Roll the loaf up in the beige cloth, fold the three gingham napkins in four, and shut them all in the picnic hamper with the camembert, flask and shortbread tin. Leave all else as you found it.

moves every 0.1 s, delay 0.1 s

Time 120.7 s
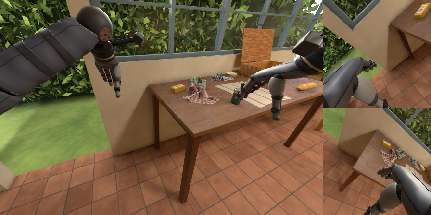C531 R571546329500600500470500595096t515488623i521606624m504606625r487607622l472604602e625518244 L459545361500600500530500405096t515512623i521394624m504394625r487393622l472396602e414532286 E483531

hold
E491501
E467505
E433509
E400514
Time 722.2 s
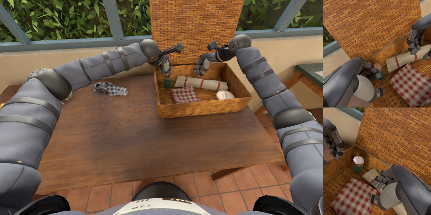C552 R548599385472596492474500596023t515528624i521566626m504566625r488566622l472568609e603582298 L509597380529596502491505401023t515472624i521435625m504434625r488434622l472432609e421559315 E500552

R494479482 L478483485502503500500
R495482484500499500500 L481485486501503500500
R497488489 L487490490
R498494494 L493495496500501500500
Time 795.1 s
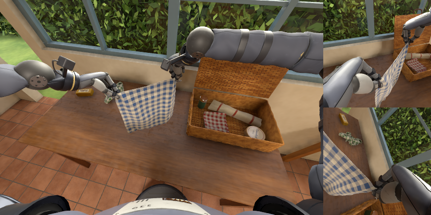C552 R517587358515598510447500585000t514542624i521550626m504549626r488547622l472549609e600535305 L459587333556582488478501402000t515458625i521448626m503452626r487453622l472451609e369531260 E500552

R504500499 L503500501500501501500
L502500500
hold
hold
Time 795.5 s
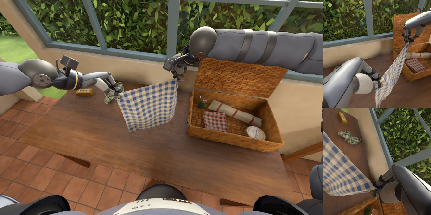C552 R519587357515598509448500585000t514542624i521550626m504549626r488547622l472549609e601536305 L460587333556582487477500403000t515458625i521448626m503452626r487453622l472451609e370529262 E500552

hold
hold
hold
hold
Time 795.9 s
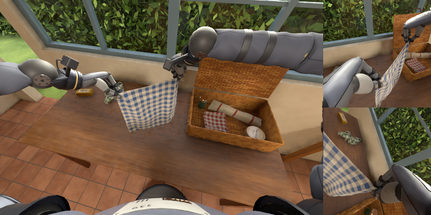C552 R519586357515598509448500585000t514542624i521550626m504549626r488547622l472549609e601536305 L460587333556582487477500403000t515458625i521448626m503452626r487453622l472451609e370529262 E500552

hold
hold
Re500496501 Le499494501
R496499502501498499500 L499499497502499497500
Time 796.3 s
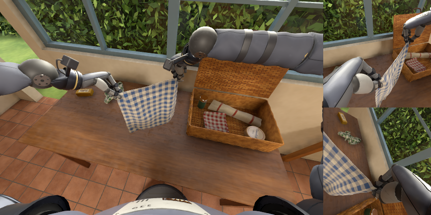C552 R518586357515598509448500585000t514542624i521550626m504549626r488547622l472549609e601536305 L460587333556582487477500403000t515458625i521448626m503452626r487453622l472451609e370529262 E500552

R491498504502495498500 L497498495503499494500
R488499505501494498500 L496499493504498493500
R487496506502495498500 L495497493504498492500
R489497506502495498500 L496497493504498492500
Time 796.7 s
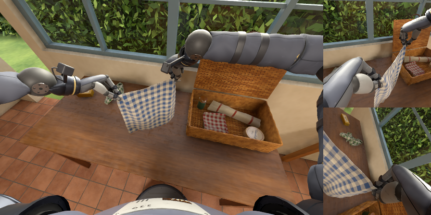C552 R515588359516598512443500582000t514542624i521550626m504549626r488547622l472549609e598536307 L459588331561579491479506402000t515458625i521448626m503452626r487453622l472451609e367534258 E500552

R490497505502494498500 L497498494504498493500
R490497505502494498500 L498497493504499493500
R489497506502494498500 L498497493504499493500
R489497506502495498500 L497498494504498492500
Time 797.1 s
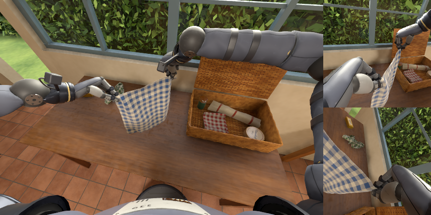C552 R511587362518597516436499577000t514542624i521550626m504548626r488547622l472549609e594536309 L458587329570572498483514402000t515458625i521448626m503452626r487453622l472451609e364543250 E500552

R489497505502495498500 L496499494504498492500
R489497506502494498500 L496499493504498492500
R489497506502494498500 L497498493504499493500
R490498505502495498500 L498498493504499493500
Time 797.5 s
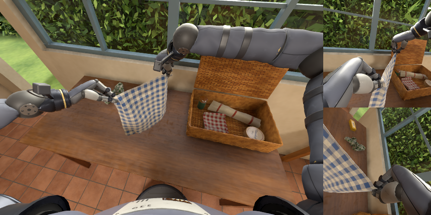C552 R506585364520596520430499572000t514542624i521550626m504549626r488547622l472549609e590535310 L457586326578563504488521403000t515458625i521448626m503452626r487453622l472451609e363551242 E500552

R490498505502495498500 L498498494504498493500
R489497506502494498500e490496503 L497498493504498492500
R490497505502494498500 L497498494504498493500
R494498503 L498498496503499496500
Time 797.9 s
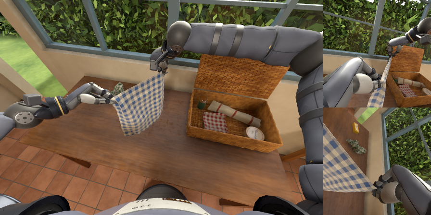C552 R501584367521595525424500566000t514542624i521550626m504549626r488547622l472549609e585535312 L456585324584554510493528404000t515458625i521448626m503452626r487453622l472451609e363559235 E500552

hold
hold
hold
hold
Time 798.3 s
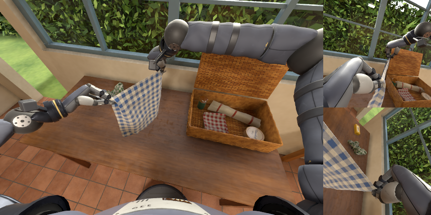C552 R500584368521594526423500563000t514542624i521550626m504549626r488547622l472549609e584534313 L455584323585551512495531405000t515458625i521448626m503452626r487453622l472451609e364562232 E500552

hold
hold
Le501505499
Le502513497
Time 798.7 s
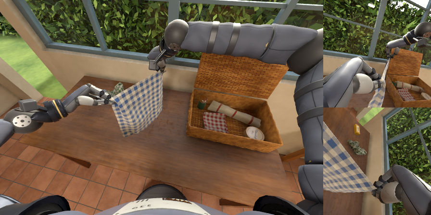C552 R500584368521594526423500563000t514542624i521550626m504549626r488547622l472549609e584534312 L455584323585551512495531405000t515458625i521448626m503452626r487453622l472451609e364562232 E500552

Le503520495
Le505525495
Le508530495
Le511536494
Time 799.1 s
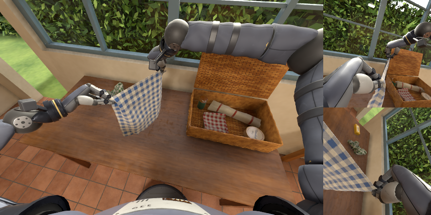C552 R500584368521594526423500563000t514542624i521550626m504549626r488547622l472549609e584534312 L455584323585551512495531405000t515458625i521448626m503452626r487453622l472451609e365569231 E500552

Le514541495
Le518544496
Le522545498
Le525544500
